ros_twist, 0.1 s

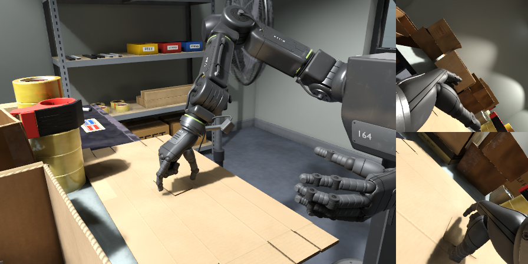R 555 -226 787, 0 0 -100, 100 3 0, 47, tips 11 0 102, 13 82 102, 5 36 62, -8 34 56, -18 32 50. L 505 83 935, 47 -86 17, -88 -47 4, 81, tips 13 10 103, 18 -89 104, 3 -90 105, -11 -90 102, -24 -88 86. Camera 828 318 1114, -49 -81 -33, -85 52 -2

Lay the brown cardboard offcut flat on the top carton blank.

right_twist: {linear: {x: -0.003, y: 0.003, z: 0.152}, angular: {x: 0.00, y: 0.00, z: 0.00}}
right_gripper: {position: 0.045}
right_thumb: {thumb_x: 0.000, thumb_y: 0.000, thumb_z: 0.000}
right_index: {index_x: 0.000, index_y: 0.000, index_z: 0.000}
right_middle: {middle_x: 0.000, middle_y: 0.000, middle_z: 0.000}
right_ring: {ring_x: 0.000, ring_y: 0.000, ring_z: 0.000}
right_little: {little_x: 0.000, little_y: 0.000, little_z: 0.000}
left_twist: {linear: {x: -0.005, y: 0.003, z: 0.002}, angular: {x: 0.00, y: 0.00, z: 0.00}}
left_gripper: {position: 0.081}
left_thumb: {thumb_x: 0.000, thumb_y: 0.000, thumb_z: 0.000}
left_index: {index_x: 0.000, index_y: 0.000, index_z: 0.000}
left_middle: {middle_x: 0.000, middle_y: 0.000, middle_z: 0.000}
left_ring: {ring_x: 0.000, ring_y: 0.000, ring_z: 0.000}
left_little: {little_x: 0.000, little_y: 0.000, little_z: 0.000}
